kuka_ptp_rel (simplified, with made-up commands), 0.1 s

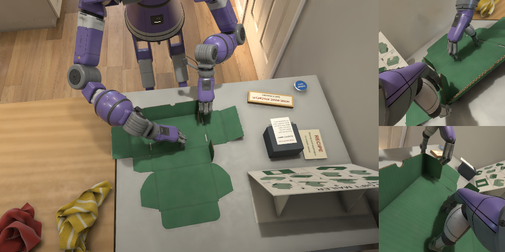R joints 68 27 -53 81 76 -67 -50, 505 -41 17, 1 1 -100, 10 100 1, 74, tips 16 1 124, 20 90 125, 4 89 125, -13 92 122. L joints 28 28 -27 136 10 -90 31, 392 119 64, 0 0 -100, -99 16 0, 43, tips 15 -18 124, 21 -75 125, 4 -76 125, -12 -75 122. Torso joints 445. Base. Camera 963 -50 1030, -45 9 -89, 21 98 -1

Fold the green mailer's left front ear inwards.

R: GRIP(72.7)
L: PTP_REL {A1 0.47, A2 -1.70, A3 -1.56, A4 -0.41, A5 -2.38, A6 -1.12, A7 0.93}
L: GRIP(25.2)
L: SET_thumb({thumb_x 0.7, thumb_y -4.5, thumb_z -1.2})
L: SET_index({index_x -0.1, index_y 2.8, index_z 0.0})
L: SET_middle({middle_x 0.0, middle_y 2.4, middle_z 0.0})
